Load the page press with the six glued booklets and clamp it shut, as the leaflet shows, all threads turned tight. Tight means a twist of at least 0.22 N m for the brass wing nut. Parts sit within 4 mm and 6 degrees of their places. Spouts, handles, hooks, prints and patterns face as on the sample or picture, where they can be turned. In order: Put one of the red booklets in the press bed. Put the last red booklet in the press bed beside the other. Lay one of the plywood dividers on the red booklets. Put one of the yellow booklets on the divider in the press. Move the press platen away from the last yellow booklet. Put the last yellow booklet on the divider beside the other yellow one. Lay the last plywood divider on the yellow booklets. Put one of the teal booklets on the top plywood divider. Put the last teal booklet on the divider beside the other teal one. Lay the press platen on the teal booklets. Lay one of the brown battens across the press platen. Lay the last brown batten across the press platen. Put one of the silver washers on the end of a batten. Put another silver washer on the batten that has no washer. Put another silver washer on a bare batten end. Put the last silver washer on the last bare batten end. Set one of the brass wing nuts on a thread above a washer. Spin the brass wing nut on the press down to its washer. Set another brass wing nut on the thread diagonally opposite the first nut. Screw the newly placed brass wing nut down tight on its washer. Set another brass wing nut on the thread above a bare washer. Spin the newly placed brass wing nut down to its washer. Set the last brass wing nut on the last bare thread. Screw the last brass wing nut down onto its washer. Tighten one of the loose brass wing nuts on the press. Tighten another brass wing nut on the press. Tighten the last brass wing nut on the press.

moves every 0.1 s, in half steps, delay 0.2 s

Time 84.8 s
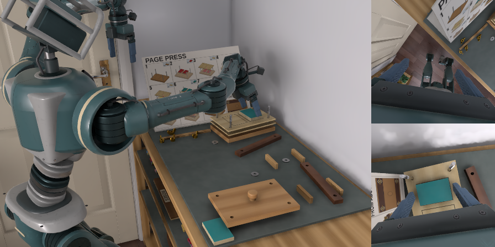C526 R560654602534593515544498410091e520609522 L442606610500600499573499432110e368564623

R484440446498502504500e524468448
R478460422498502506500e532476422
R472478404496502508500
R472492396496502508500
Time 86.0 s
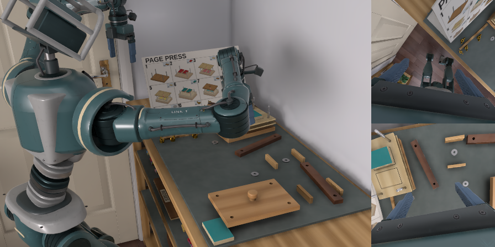C526 R544642543522597508540499409100e528606467 L442606610500600499573499432110e368564623

R470504394496504508500
R470502394496502510500
R470502394496502510500
R470502394496502508500
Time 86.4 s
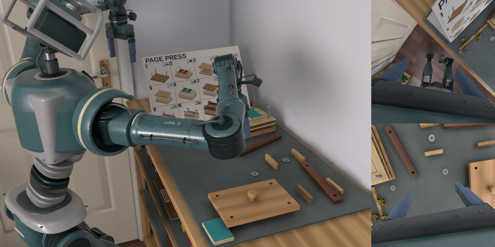C526 R538642523517598506539499408100e521608447 L442606610500600499573499432110e368564623

R470502394496502508500
R470502394496502508500
R470502394496502508500
R470500394496502508500
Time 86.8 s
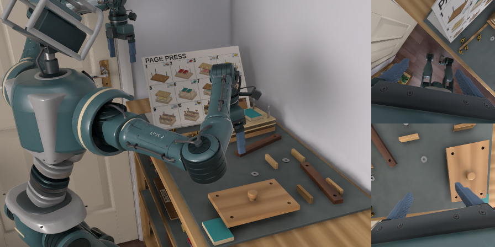C526 R531643497511599503537499407100e507611428 L442606610500600499573499432110e368564623

R470500394496502508500
R470502394498502508500e400498444
R470504396496502508500e390478448 Le500494500
R472512398496502506500e386458460
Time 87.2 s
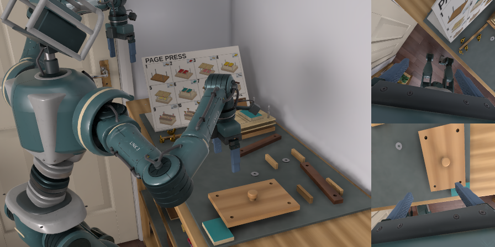C526 R524643473505600502536500407100e486613414 L442606610500600499573499432110e368564623

R474524404496502506500e392462472
R480540424496502504500
R486558446498502504500
R494570470
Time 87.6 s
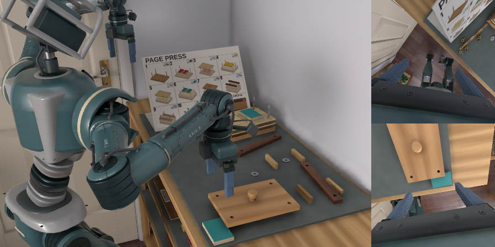C526 R519648456501600499535499406100e464606407 L442606610500600499573499432110e368564623

R498572484
R498558494498500500500e492508498
R500538500e502508500
R500520502e502504500
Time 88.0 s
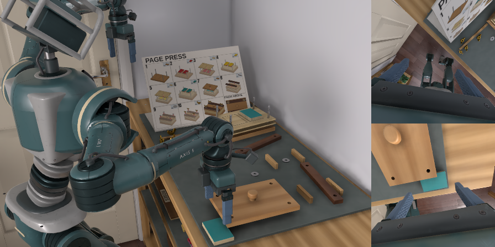C526 R518663452500600499534499406100e459608406 L442606610500600499573499432110e368564623

R500508500
R500502500
hold
hold
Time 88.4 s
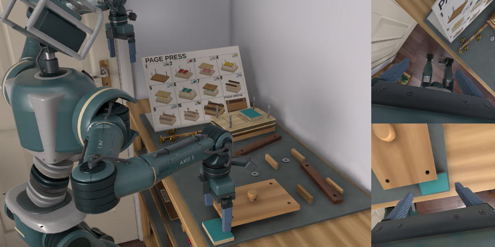C526 R518665452500600499534499406100e459608406 L442606610500600499573499432110e368564623

R500514500
R500530498
R500544498
R500548498500500502500
R500540498e510508502
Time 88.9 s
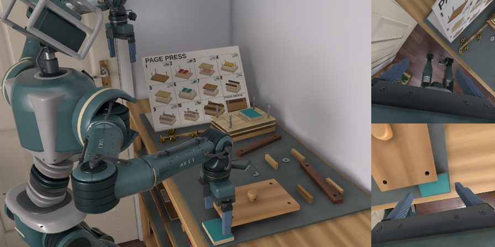C526 R518671452500600499534499406100e459608406 L442606610500600499573499432110e368564623

R502526500
R502512500
R500504500
hold
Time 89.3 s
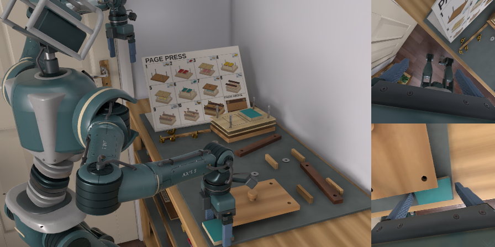C526 R518677452499600499534499406100e461609406 L442606610500600499573499432110e368564623

R500500500500500500478
hold
hold
hold
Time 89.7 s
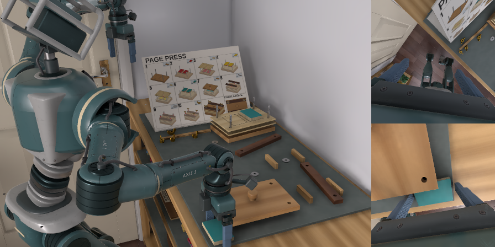C526 R518677452499600499534499406090e461609406 L442606610500600499573499432110e368564623

hold
hold
R490496500500500500496
R484488498
R484470498
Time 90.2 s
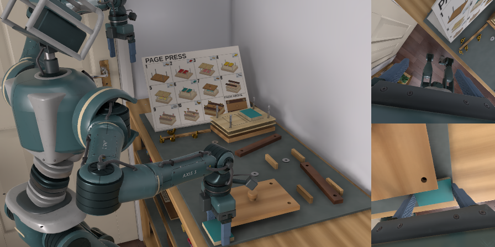C526 R518677452499600499534499406081e460609406 L442606610500600499573500432110e368564623

R490452498502500500500
R494436500e490498502
R498424502e494496500
R500420504e502492500
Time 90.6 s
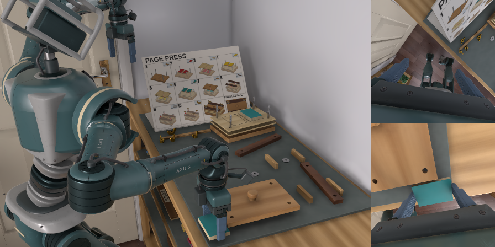C526 R515669451499600499534500406081e456608406 L442606610500600499573500432110e368564623

R502420506e514492502
R504424518e526490502
R506432534500498502500e544488504
R512444560e564470510
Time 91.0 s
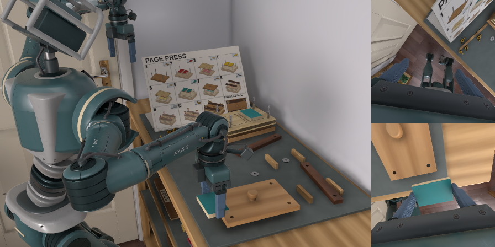C526 R516652452499600499534500406081e458606406 L442606610500600499573499432110e368564623

R518460584500498500500e584462520
R520478600
R520492606502498500500
R520500606
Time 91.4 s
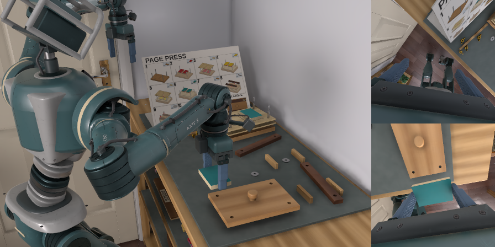C526 R518641467499600499536499407081e476600410 L442606610500600499573500432110e368564623

R522502606502498500500
R522500606
R520500606500498500500
R520500606500496500500
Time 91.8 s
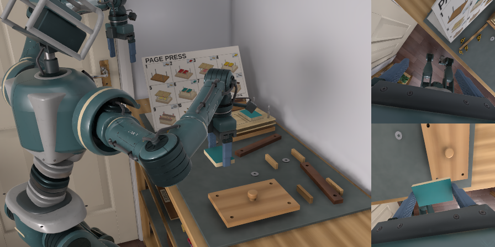C526 R523641490499600499537500407081e501604424 L442606610500600499573500432110e368564623

R520500606e586542604 Le500498500
R520500606502498500500
R520500606502498500500
R520502606500496500500e546510606
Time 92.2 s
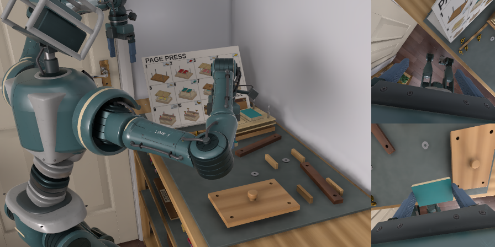C526 R528641516499600499539500408081e521613446 L442606610500600499573500432110e368563623

R520500606e536484600
R520498606e526470590
R522498604502498500500e516462588 Le500496500
R522500604502496500500e510464592
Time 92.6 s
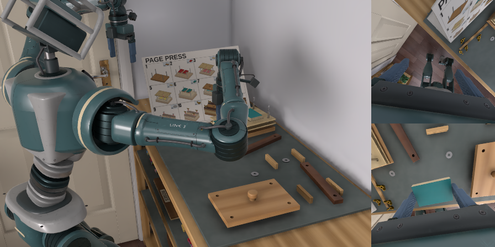C526 R532641536499600498540499408081e529612469 L442606610500600499573500432110e368564623

R522500606e504480598
R522500606e498486600
R522500606502498500500 Le502504502
R522502604502496498500
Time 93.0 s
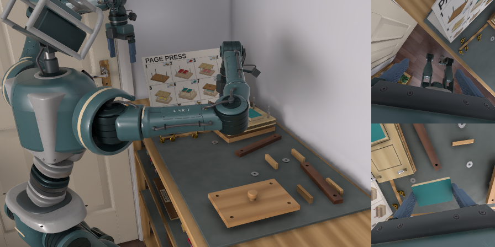C526 R537641562498600499541499409081e530606490 L442606610500600499573500432110e368563623

R522502604
R522508602
R520522592502498500500
R516544566
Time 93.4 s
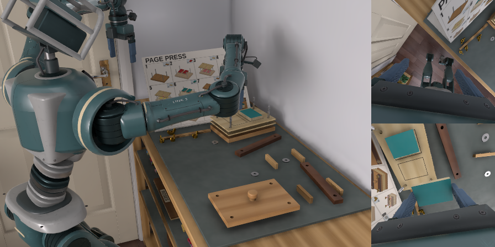C526 R541641582499600499543499410081e524605514 L442606610500600499573500432110e368564623

R512558540e480514540
R508554518
R504540506
R502524500500498500500
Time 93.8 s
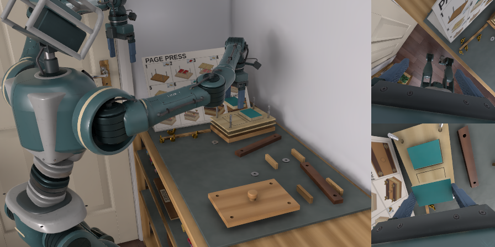C526 R543652595499600499544500410081e518607525 L442606610500600499573500432110e368563623

R500508500
hold
R500500500
hold
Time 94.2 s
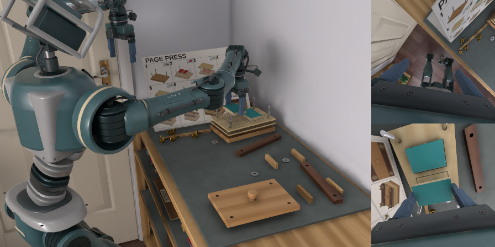C526 R543655595499600499544500410081e518609525 L442606610500600499573499432110e368563623

hold
R500510498500500498500
R502524498
R504534498498500498500
R504536500
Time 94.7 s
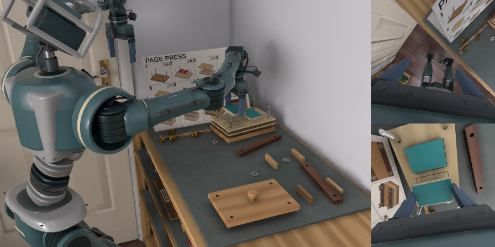C526 R544658594500600499544499410081e519610524 L442606610500600499573499432110e368563623

R500530500
R500520500500500498510
R500510500500502498509
R500502500
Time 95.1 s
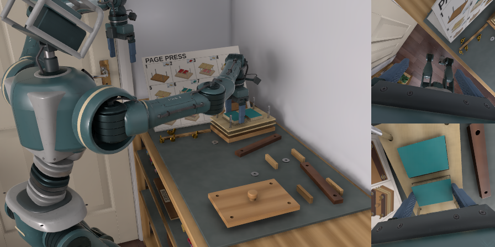C526 R544664595501600498544498410081e519613525 L442606610500600499573499432110e368563623

hold
hold
hold
R500484500
R500466498500498502500
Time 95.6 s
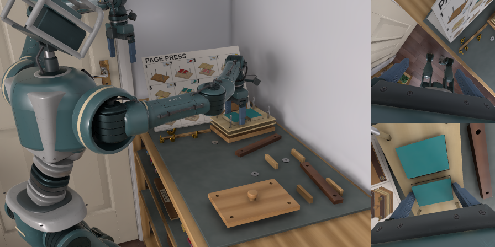C526 R544664595501600498544498410090e519613524 L442606610500600499573499432110e368563623

R500446492
R500436480500496500460
R500442454502490498460e530472446
R498458428504486498460
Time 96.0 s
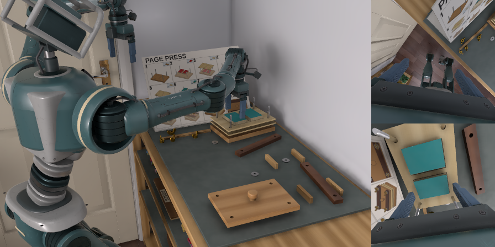C526 R544652591501600499546498411085e520609523 L442606610500600499573499432110e368563623

R500478408504484498465
R500492398502482498500
R500500396502482498500
R500502396502482498500
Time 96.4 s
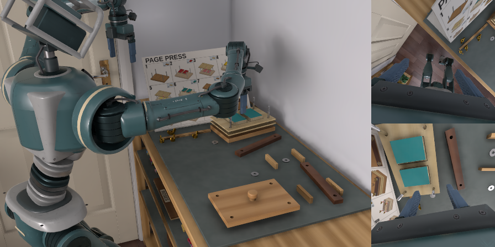C526 R544647571503600502557500418049e528608501 L442606610500600499573499432110e368563623

R500502396502480498500
R500502394504480498500
R500502394504482498500
R498502396502482498500
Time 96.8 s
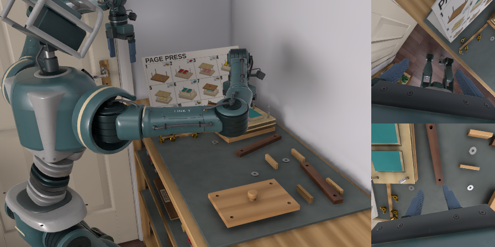C526 R544648549505600505568501427046e530610477 L442606610500600499573499432110e368563624

R498502396502480498500
R500500396502480498500
R500500396502482498500
R500500396504482498500
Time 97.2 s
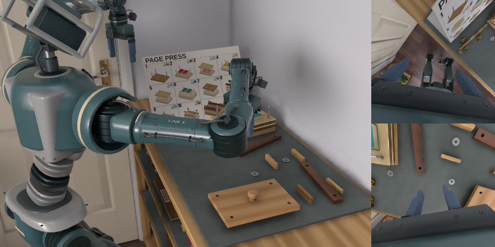C526 R544648526505600508578501437046e524611453 L442606610500600499573499432110e368563624

R500500398504482496500
R500500396502482496500e434496414
R500500398502482498500e432500422
R502500398502482498500e428502428
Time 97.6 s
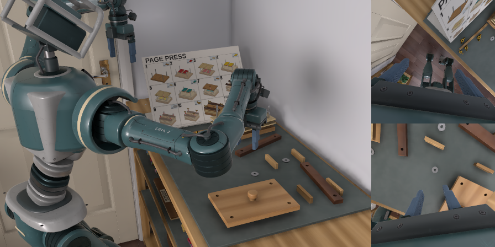C526 R544648503506599512586501448046e511609432 L442606610500600499573499432110e368564623

R502500396504482496500e424502436
R500502400504482496500
R498516416502484498500
R500528438500488498500
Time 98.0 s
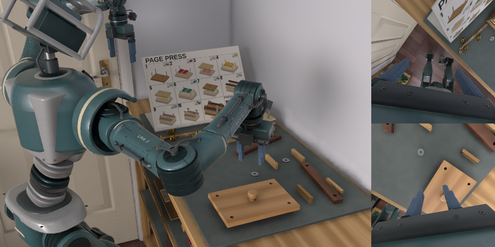C526 R544648482507598516592500460046e494610418 L442606610500600499573499432110e368564623

R502534464
R502532486
R500520498
R500508500
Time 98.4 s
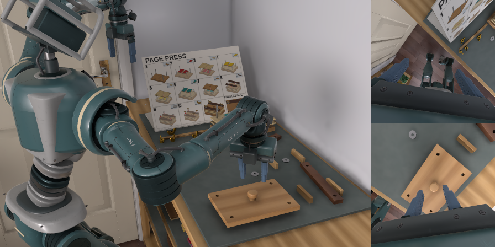C526 R544654475506598517593500464046e487609414 L442606610500600499573499432110e368564623

hold
hold
hold
R500514502
R500530502
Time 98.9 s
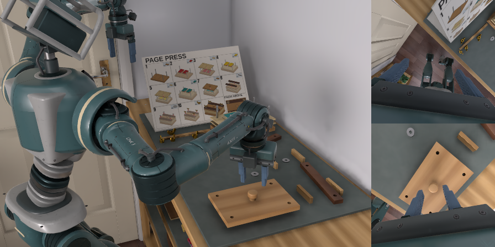C526 R544655475506598516593500464046e487609414 L442606610500600499573499432110e368564623

R500544500
R498550500
R498542500
R500528500
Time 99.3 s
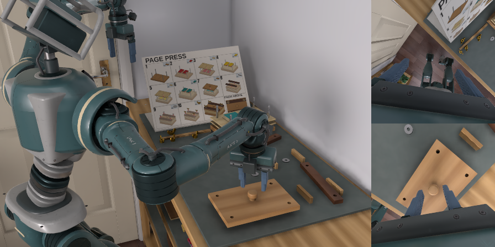C526 R544664475506598516593500464046e487609414 L442606610500600499573499432110e368564623

R500514500e502510500
Re500508500
hold
R500500500500500500475
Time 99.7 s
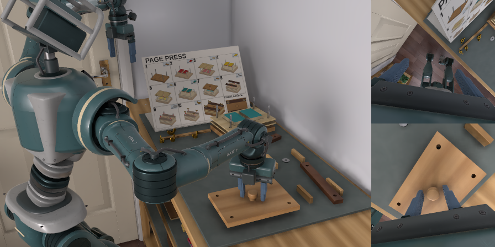C526 R544668475506598517593500464046e487610414 L442606610500600499573499432110e368564623

hold
hold
hold
hold
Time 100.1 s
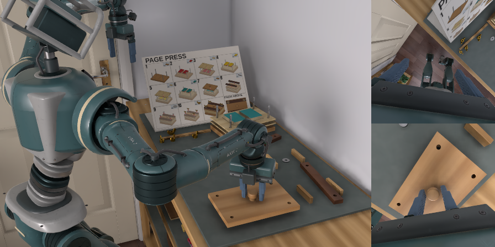C526 R544668476506598517593500464028e487610414 L442606610500600499573499432110e368564623

hold
hold
R500500500500500500490
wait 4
R500484500
R500466500
R500444504502500500500
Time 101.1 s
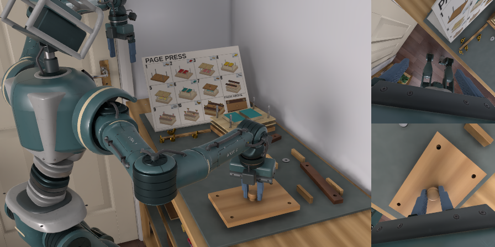C526 R544666475506598516593500464027e487610414 L442606610500600499573500432110e368564623

R500428508
R500424520500498502500
R500430534
R504442558
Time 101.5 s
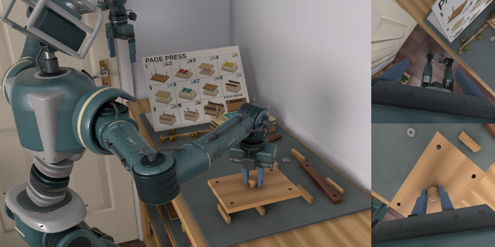C526 R544651478505598517594501465027e489609415 L442606610500600499573500432110e368564623

R506456580502498500500
R506474594502496500500
R506488600
R506494602500496500500
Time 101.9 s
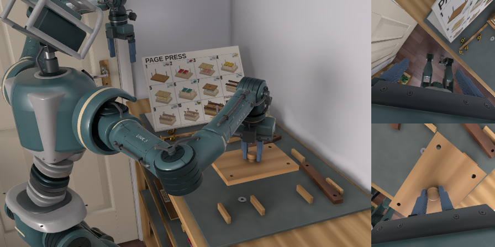C526 R545643496505598517594501466027e502609423 L442606610500600499573500432110e368564623

R506494604
R506494604
R506494604502496500500
R506494602e548498584 Le500502500
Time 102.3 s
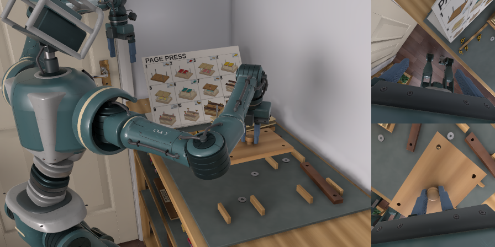C526 R547642519505598517595501468027e517610440 L442606610500600499573500432110e368564623

R506496602500496500500e542494586
R506494602
R506494602502496500500
R506494602
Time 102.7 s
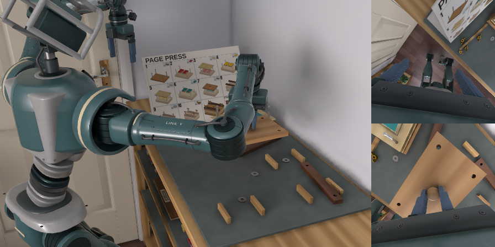C526 R548642538504599517595501470027e526609459 L442606610500600499573500432110e368564623

R506494602500498498500
R506494602500496498500
R506494602
R508494600502498500500
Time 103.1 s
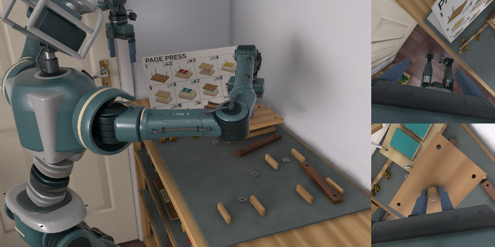C526 R549641563504598517596501473027e530608481 L442606610500600499573500432110e368564623

R508494602502496500500e488480604
R508494602
R506494598500498498500
R506498586500498498500
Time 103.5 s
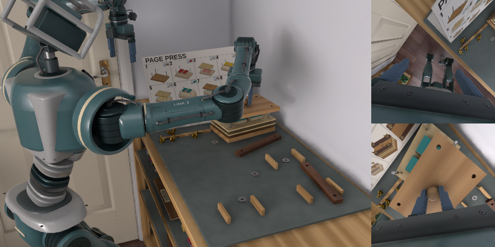C526 R551640586503598518597502475027e527605504 L442606610500600499573500432110e368563623

R506500570
R506510544502498500500
R504518522
R502514506
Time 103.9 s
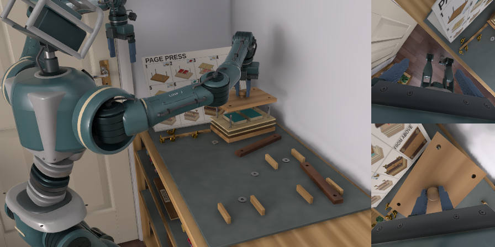C526 R551642599503598518597502476027e520603521 L442606611500600499573500432110e368564623

R502504500
hold
hold
hold
R500502498500500498500
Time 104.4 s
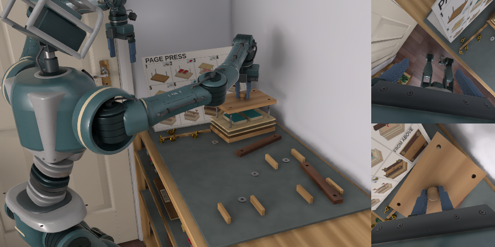C526 R552643599503598518597502476027e520604522 L442606610500600499573499432110e368564623

R500504498
R500506498498500498500
R500508500498500498500
R500510500
R500508498500500498500
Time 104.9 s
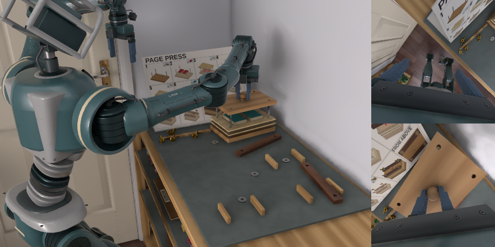C526 R552645599504598517597500476027e520605522 L442606610500600499573499432110e368564623

R502508498
R500508500
R500510500
R500498500
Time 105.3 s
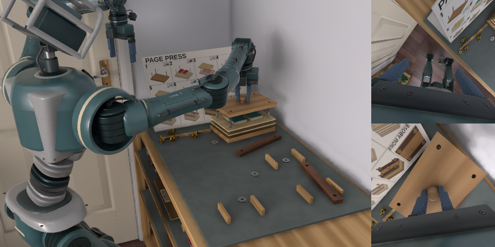C526 R552647599505598517597499477027e520606521 L442606610500600499573499432110e368564623

hold
hold
hold
hold
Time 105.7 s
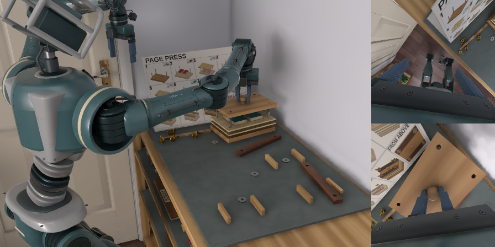C526 R552647599505598517597499477027e520606521 L442606610500600499573499432110e368564623

hold
R498494500
R498490500
R498488500
R500488500
R500490500
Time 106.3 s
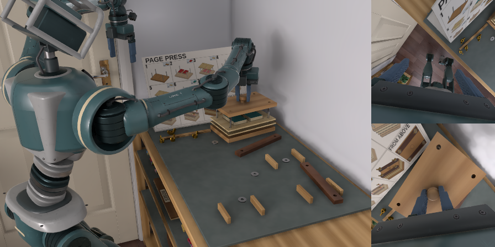C526 R552646599505598517597499476027e520606521 L442606610500600499573499432110e368564623

hold
hold
hold
hold
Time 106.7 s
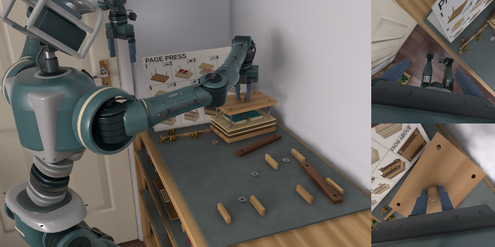C526 R552645599505598517597499476027e520605522 L442606610500600499573499432110e368564623

R500502498
R500506498500500498500
R500510500
R500510500
R500508500
R500508500
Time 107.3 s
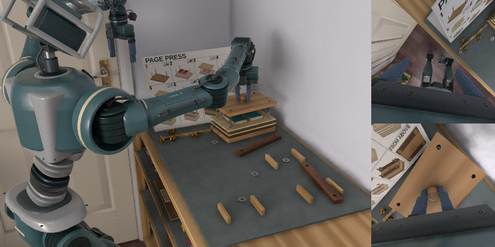C526 R552647599506598517597498476027e521606521 L442606610500600499573499432110e368564623

R500510500
R500510500
R500508500
R500508498
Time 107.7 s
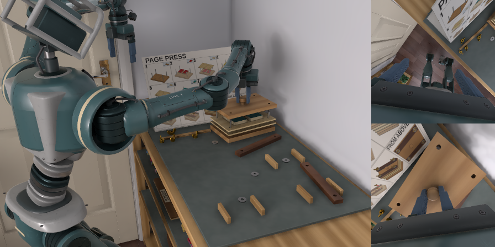C526 R552649599506598517597498476027e521608521 L442606610500600499573499432110e368564623

R500508498
R500508500
R500508500
R500510500
